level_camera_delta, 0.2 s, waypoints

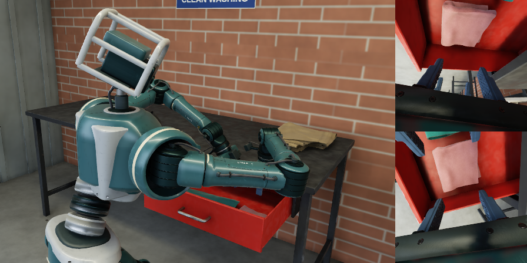R 256 554 1163, 2 98 19, 54 -17 82, 65. L 176 551 1216, 52 83 -17, 54 -17 82, 65. Base. Camera 1377, 1 29 96, 100 -3 0

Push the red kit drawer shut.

R500499500 L501499501 B500500500
